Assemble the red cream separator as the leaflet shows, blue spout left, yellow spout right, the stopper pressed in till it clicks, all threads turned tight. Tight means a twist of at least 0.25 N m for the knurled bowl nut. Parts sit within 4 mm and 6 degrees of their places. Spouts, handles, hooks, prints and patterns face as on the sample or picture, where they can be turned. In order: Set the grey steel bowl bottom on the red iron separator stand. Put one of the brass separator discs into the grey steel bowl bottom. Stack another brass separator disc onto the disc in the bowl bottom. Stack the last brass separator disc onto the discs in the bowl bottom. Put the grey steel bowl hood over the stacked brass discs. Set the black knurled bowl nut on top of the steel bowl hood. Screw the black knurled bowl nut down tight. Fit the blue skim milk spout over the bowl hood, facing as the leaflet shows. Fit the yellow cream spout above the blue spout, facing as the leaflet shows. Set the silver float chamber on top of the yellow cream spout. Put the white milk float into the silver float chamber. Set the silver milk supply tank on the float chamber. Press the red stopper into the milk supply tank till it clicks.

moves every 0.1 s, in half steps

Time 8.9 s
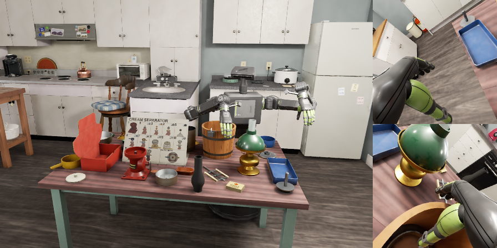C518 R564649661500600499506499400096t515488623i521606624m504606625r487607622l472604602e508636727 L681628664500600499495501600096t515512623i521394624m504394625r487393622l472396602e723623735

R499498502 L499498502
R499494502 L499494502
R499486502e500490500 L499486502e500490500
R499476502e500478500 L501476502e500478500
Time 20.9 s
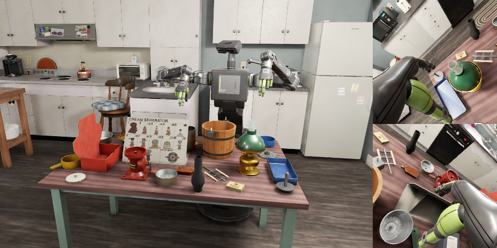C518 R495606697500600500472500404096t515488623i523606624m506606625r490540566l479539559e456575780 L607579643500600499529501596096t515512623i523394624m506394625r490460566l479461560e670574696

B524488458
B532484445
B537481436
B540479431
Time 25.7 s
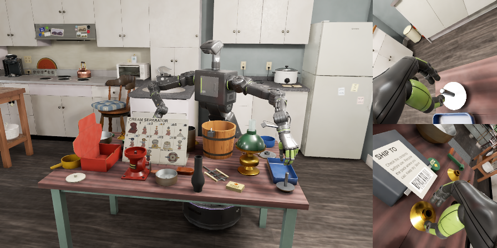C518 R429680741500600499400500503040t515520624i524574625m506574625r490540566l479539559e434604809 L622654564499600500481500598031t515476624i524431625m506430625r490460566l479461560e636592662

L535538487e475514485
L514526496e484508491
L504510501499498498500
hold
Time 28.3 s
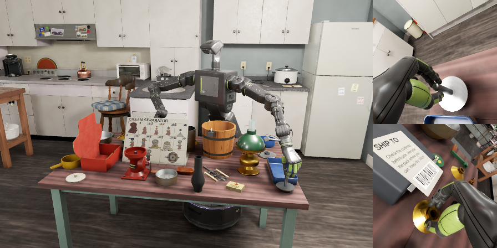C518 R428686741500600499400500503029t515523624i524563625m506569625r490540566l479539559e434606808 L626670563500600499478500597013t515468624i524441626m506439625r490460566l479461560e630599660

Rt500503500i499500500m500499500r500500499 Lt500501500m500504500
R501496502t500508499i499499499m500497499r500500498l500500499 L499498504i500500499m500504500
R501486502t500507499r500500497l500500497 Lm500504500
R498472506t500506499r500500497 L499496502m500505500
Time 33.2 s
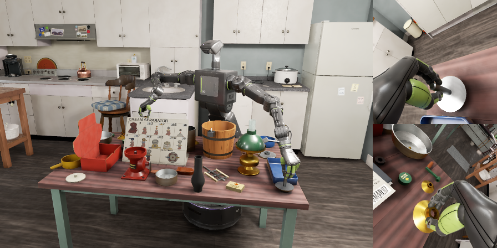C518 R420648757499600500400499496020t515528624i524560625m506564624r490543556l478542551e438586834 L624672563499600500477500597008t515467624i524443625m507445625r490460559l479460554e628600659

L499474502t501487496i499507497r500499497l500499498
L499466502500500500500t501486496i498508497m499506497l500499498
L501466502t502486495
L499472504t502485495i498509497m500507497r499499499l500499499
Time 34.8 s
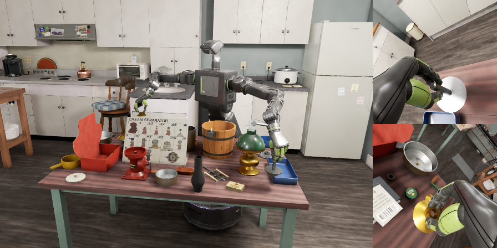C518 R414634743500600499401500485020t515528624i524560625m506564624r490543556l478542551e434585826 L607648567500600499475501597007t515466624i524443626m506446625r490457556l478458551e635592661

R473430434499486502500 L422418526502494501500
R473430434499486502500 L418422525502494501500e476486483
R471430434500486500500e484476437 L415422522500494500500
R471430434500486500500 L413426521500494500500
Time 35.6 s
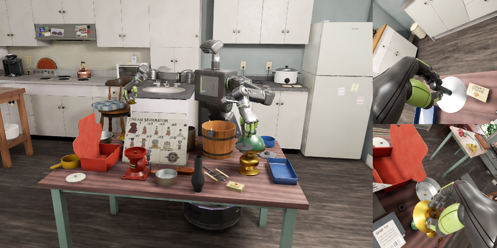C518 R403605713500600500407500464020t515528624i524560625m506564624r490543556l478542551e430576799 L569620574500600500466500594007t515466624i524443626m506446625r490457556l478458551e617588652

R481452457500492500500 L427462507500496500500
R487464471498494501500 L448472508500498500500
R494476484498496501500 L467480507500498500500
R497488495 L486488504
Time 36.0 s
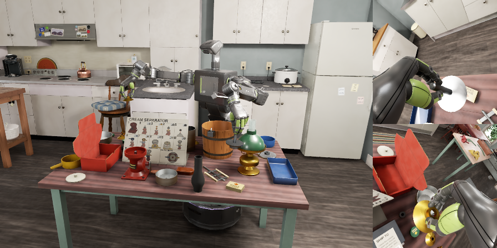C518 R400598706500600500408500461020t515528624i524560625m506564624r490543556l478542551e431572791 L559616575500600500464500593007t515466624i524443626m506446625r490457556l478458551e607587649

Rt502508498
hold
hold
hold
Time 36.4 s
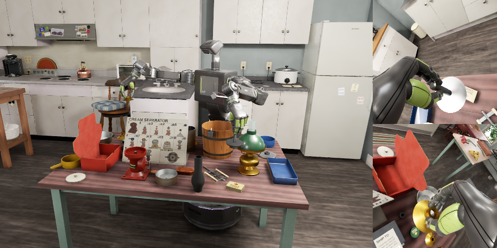C518 R400598706500600500408500461020t516528624i524560625m506564624r490543556l478542551e431572791 L559616575500600500464500593007t515466624i524443626m506446625r490457556l478458551e606587649

hold
R500498506
hold
hold
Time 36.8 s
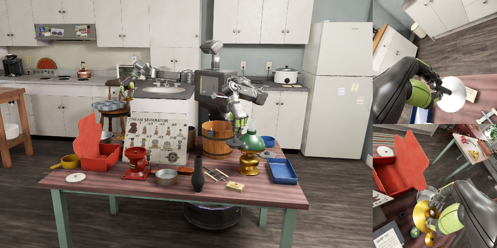C518 R400598707500600500408499461020t516528624i524560625m506564624r490543556l478542551e431572791 L559616575500600500464500593007t515466624i524443626m506446625r490457556l478458551e606587649

hold
B501498500
B504492499
B509482499
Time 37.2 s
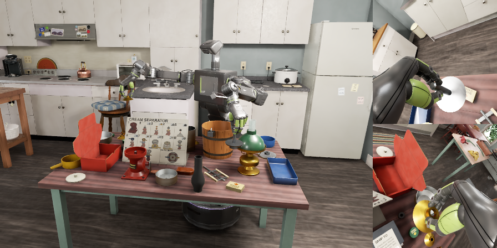C518 R399598707499600500408499461020t516528624i524560625m506564624r490543556l478542551e429572791 L558616575499600500464499593007t515466624i524443626m506446625r490457556l478458551e604587649

B515473498
B519465497
L490492506 B523457496
B526451496
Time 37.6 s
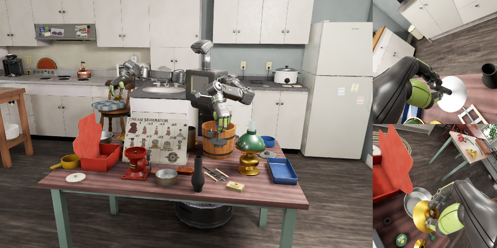C518 R378598713500600500408500462020t516528624i524560625m506564624r490543556l478542551e413572796 L536616580500600500465500594007t515466624i524443626m506446625r490457556l478458551e586587653

B528447496
B529444496
Li497510496 B531441496
B531440496
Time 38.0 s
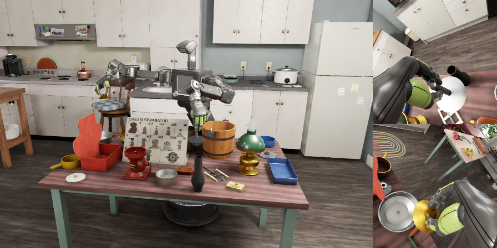C518 R355598721500600500407499463020t516528624i524560625m506564624r490543556l478542551e387572805 L511616586500600500466500594007t515466624i524443626m506446625r490457556l478458551e559587659

Rt500508498 B531441495
B530444495
B528448496
B525453497
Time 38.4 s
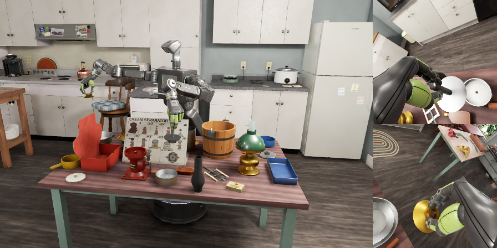C518 R322599731500600499407500464020t516528624i524560625m506564624r490543556l478542551e360572814 L477616594500600500467500595007t515466624i523443626m506446625r490457556l478458551e530587666

B521460497
B517467497
B513475498
B509483499
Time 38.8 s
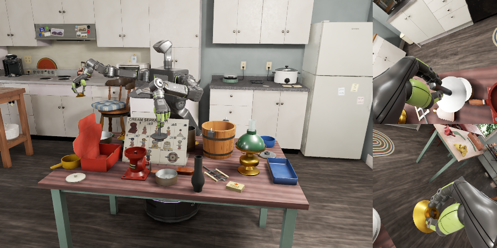C518 R308598737500600499406500465020t516528624i524560625m506564624r490543556l478542551e344572819 L461615598500600500468500595007t515466624i523443626m506446625r490457556l478458551e513587670

B504492499
hold
hold
hold
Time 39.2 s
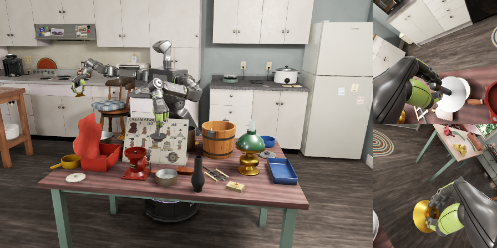C518 R308598737499600499406499465020t516528624i524560625m506564624r490543556l478542551e342572820 L461616598500600500468500595007t515466624i523443626m506446625r490457556l478458551e511587670

hold
hold
hold
hold
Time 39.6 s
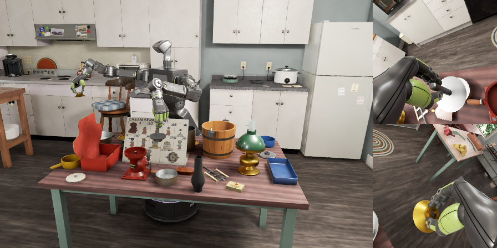C518 R307598737500600500406500465020t516528624i524560625m506564624r490543556l478542551e342572820 L460616598500600500468500595007t515466624i523443626m506446625r490457556l478458551e510587670

hold
hold
L490494506t500485496
L476494510
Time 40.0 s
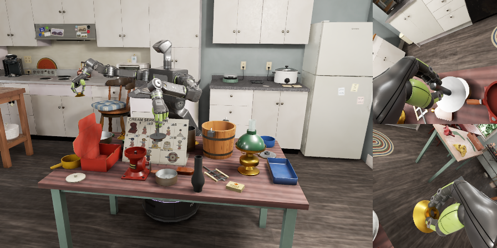C518 R307598737500600500406499465020t516528624i524560625m506564624r490543556l478542551e342572820 L459616599500600500468500595007t515467624i523443626m506446625r490457556l478458551e510587670

L456496517500498500500
L438496520500496500500
L420500525498496499500
L409506526498494499500
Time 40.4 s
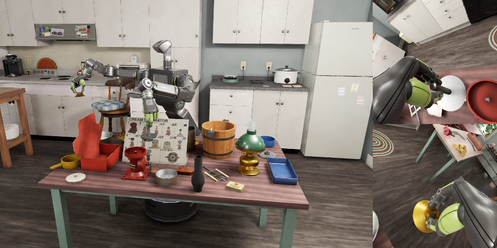C518 R307598737500600500406499465020t516528624i524560625m506564624r490543556l478542551e342572820 L444617603500600500466500594007t515467625i523443625m506446625r490457556l478458551e500587670

L410522525500494500500
L419538521500496500500
L442550515498496499500
L469550508498496499500
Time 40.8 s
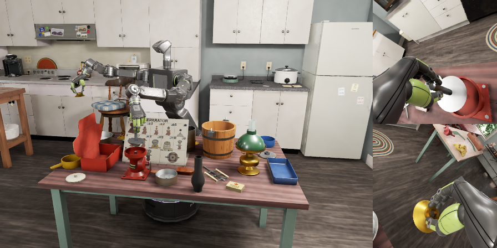C518 R307598737500600500406500465020t516528624i524560625m506564624r490543556l478542551e342572820 L428627606501600500462500593007t515467625i523443625m506446625r490457556l478458551e484590671

L489538503
L499526504499498502500
L503510503
hold
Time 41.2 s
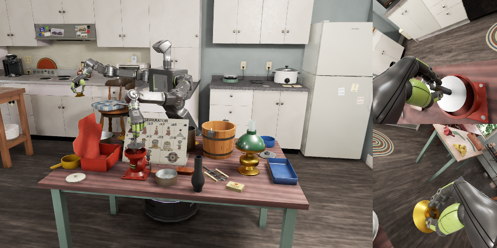C518 R307598737500600499406499465020t516528624i524560625m506564624r490543556l478542551e342572820 L427632606500600500461500592007t515467625i523443625m506446625r490457556l478458551e482594672

hold
Lt501484494i499509497
hold
L499498504
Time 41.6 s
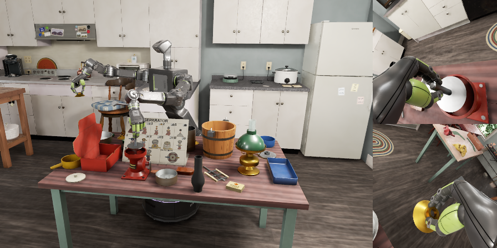C518 R307598737500600500406500465020t516528624i524560625m506564624r490543556l478542551e342572820 L427632606500600500461500592007t515466624i524443626m506446625r490457556l478458551e483594672

L499502504502500501500e491494502
L501506504
L501504502
L501506502
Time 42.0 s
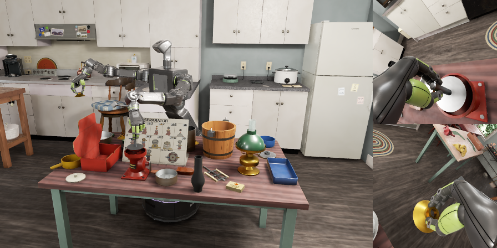C518 R307598737500600500406500465020t516528624i524560625m506564624r490543556l478542551e342572820 L427634606500600500461499592007t515466624i524443626m506446625r490457556l478458551e482594672

L501504502
R501498502
hold
hold
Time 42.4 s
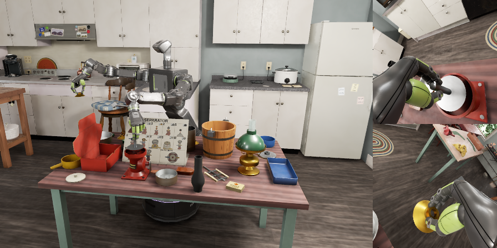C518 R307598737500600499406499465020t516528624i524560625m506564624r490543556l478542551e342572820 L427635606500600500461500592007t515466624i524443626m506446625r490457556l478458551e482594672

L501502502500516500500
L501500502500532500500
L503500503500538500500
L503500503500538500500
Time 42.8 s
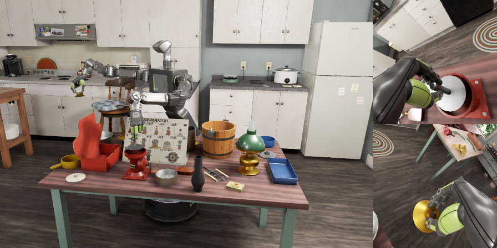C518 R307598737500600499406500465020t516528624i524560625m506564624r490543556l478542551e342572820 L427635606500600500482500598006t515466624i524443626m506446625r490457556l478458551e488595671

L503502503502538501500
L503502503502540501500
L501502502500540500500
L501502502500536500500
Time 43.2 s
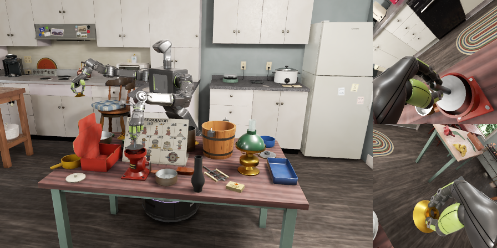C518 R307598737500600499406500465020t516528624i524560625m506564624r490543556l478542551e342572820 L427635606500600500511500599006t515466624i524443626m506446625r490457556l478458551e495596671

L504502501502522501500
hold
hold
hold
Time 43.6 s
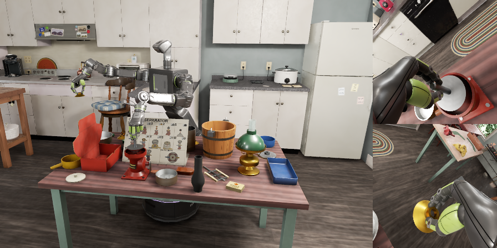C518 R307598737500600499406500465020t516528624i524560625m506564624r490543556l478542551e342572820 L427635606500600500518500598007t515466624i524443626m506446625r490457556l478458551e497596671

L501502502500516500500e509494498
L503502503500532500500
L505500504500536500500t500485495i498510497m500505498
L504500501500538500500
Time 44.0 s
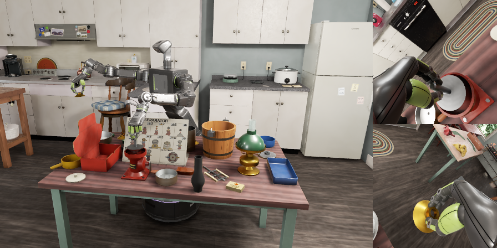C518 R307598737500600499406500465020t516528624i524560625m506564624r490543556l478542551e342572820 L427635606500600500539500592007t515466624i524443626m506446625r490457556l478458551e501596671

L502500501500540500500
L503500503500538500500
L503500503500538500500
L501498502500534500500
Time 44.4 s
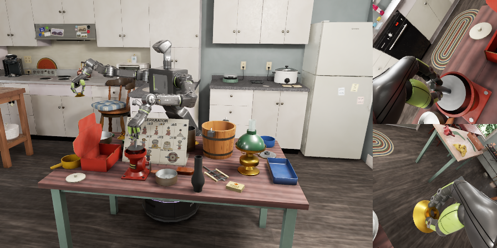C518 R307598737500600500406500465020t516528624i524560625m506564624r490543556l478542551e342572820 L427636606501600500564500577007t514466624i525444626m507445626r490457556l478458551e504596671

L502492501499522502500
hold
hold
hold
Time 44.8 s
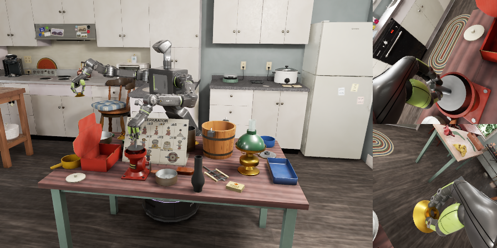C518 R307598737500600500406499465020t516528624i524560625m506564624r490543556l478542551e342572820 L427636606500600499569500572007t514466624i525444626m507445626r490457556l478458551e504596671

Lt503485495i497509496
hold
L501496504
L501502504
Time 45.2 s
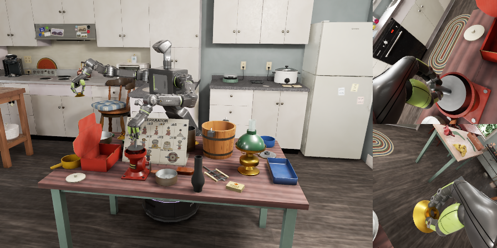C518 R307598737500600500406500465020t516528624i524560625m506564624r490543556l478542551e342572820 L427636606500600499569500572007t515467624i524443626m507445625r490457556l478458551e504596671

L501508504
L501510504
L501506504
hold
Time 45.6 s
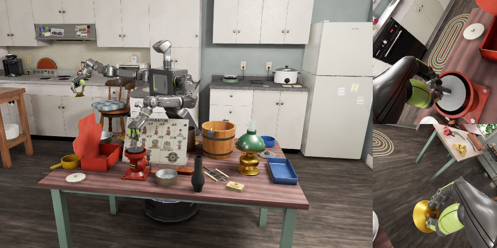C518 R307598737500600500406500465020t516528624i524560625m506564624r490543556l478542551e342572820 L427639606500600499569501572007t515467624i524443626m507445625r490457556l478458551e504597671

L501494502502500499500
hold
L501494504500500500500
hold
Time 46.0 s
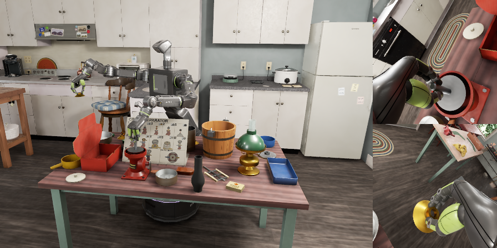C518 R307598737500600500406500465020t516528624i524560625m506564624r490543556l478542551e342572820 L427639606500600500569500572007t515467624i524443626m507445625r490457556l478458551e504597671

hold
L501498504t501492498i499505499m500503499
L501496504t500499500i500501500m500501500
Lt500502500i500498500m500498500
